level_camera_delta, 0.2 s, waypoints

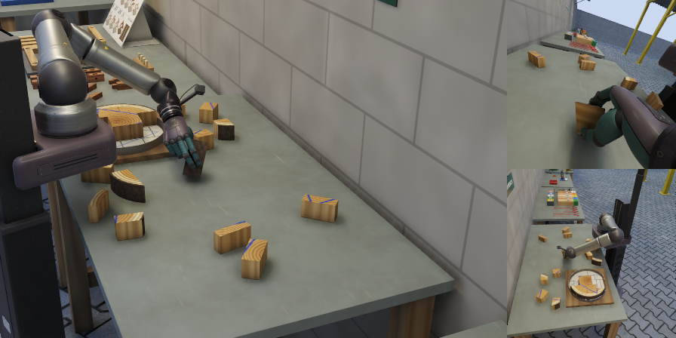R -152 838 1781, 42 88 -21, 1 -24 -97, 38, tips 15 19 124, 23 72 126, 6 73 125, -10 42 56, -22 42 51. Base. Camera 892, 0 44 90, 100 -1 0

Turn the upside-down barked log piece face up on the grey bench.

R474503532498494477485t502525494i499486497m500486496r500499501l501500500 B500500500
